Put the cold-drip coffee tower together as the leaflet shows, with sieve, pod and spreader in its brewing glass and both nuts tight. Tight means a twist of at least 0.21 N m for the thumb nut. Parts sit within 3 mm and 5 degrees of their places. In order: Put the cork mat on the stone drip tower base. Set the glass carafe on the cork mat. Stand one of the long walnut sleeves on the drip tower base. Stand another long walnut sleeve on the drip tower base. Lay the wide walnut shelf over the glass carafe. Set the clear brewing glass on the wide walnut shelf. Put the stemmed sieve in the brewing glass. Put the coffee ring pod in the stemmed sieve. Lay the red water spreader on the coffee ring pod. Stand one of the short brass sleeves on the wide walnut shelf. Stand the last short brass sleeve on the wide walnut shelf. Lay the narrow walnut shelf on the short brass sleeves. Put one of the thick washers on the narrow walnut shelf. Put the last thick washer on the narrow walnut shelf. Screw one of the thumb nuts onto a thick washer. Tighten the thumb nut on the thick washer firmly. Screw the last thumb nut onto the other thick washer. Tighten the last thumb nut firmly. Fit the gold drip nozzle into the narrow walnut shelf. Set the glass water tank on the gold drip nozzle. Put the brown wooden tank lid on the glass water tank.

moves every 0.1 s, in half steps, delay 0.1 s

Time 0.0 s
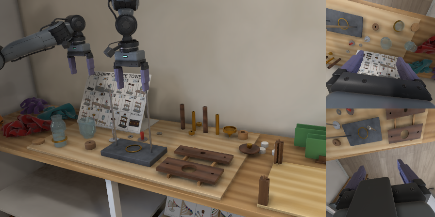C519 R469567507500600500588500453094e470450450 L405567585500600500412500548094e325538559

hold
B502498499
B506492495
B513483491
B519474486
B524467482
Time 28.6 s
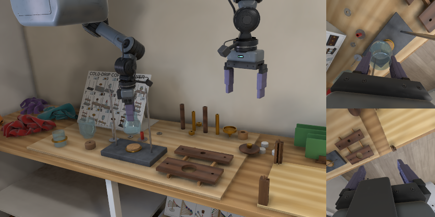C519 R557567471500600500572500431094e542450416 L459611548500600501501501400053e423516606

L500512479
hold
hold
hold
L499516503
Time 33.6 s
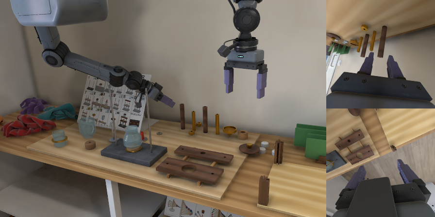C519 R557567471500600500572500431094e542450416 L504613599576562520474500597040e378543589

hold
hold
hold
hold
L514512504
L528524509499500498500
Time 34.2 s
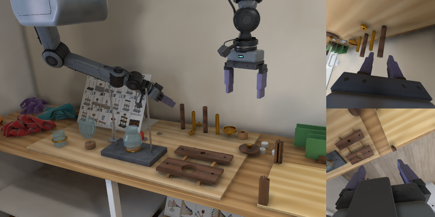C519 R557567472500600500572500431094e542450416 L504613599576562521473500596040e379543588

L543532510
L546538513
L544534512
L533526509
L516514504
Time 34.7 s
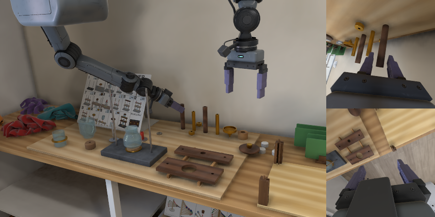C519 R557567471500600500572500431094e542450416 L515622602576561521473501596040e393545585

hold
hold
L498500501500500500460
hold
L500502500
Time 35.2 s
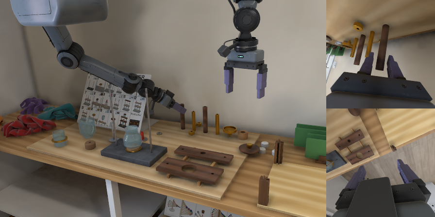C519 R557567472500600500572500431094e542450416 L517623602576561521473501596040e396545584

hold
hold
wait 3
L500480500
L500460500
L499440498500502500500
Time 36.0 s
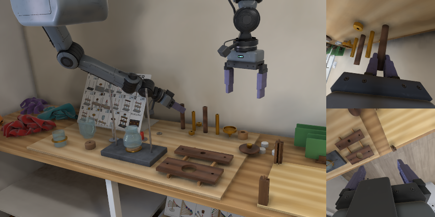C519 R557567471500600500572500431094e542450416 L517622602576561521473500596021e395545584

L493428495500508500500e463484535
L478422485500524500500
L461422476500540500500
L442422459500558500500
L426418448499574498500
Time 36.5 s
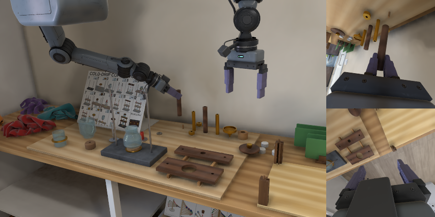C519 R557567472500600500572500431094e542450416 L512602599578562508490500599021e383539595

L415414445497580499500
L410414443498582501500
L408414444498582501500
L405416446498582501500
L404414449498582501500
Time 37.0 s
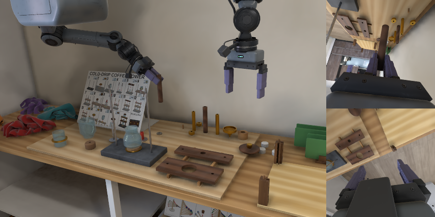C519 R557567472500600500572500431094e542450416 L489579584564561454558499581021e371521613

L402412450498582501500
L400412451498584501500e544432544
L402412455498582501500e553414548
L406414462498578501500e555404544
L411422466499572503500e558410533
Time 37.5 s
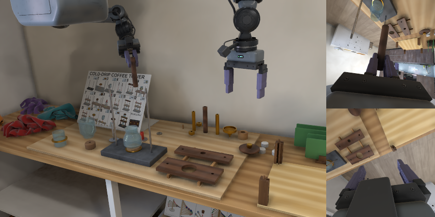C519 R557567471500600500572500431094e542450416 L462555571515562423598499519021e378502626

L432440474499556503500e550424522
L456462484498536501500e538446515
L477480492498520501500e522472506
hold
hold
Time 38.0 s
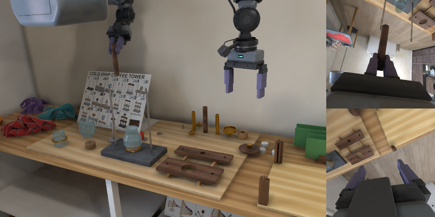C519 R557567472500600500572500431094e542450416 L446542565480562424597500475021e388485631

hold
L494504485e497492502
L487508469e492490502
L479512459e490488503
L477512456e489496502
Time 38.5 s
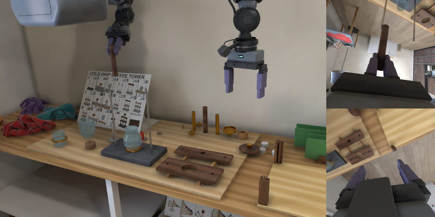C519 R557567472500600500572500431094e542450416 L444543562479561424597501474021e388483631

L479512459e488504500
L484514463498500501500
L491518480
L496522493
L498520501
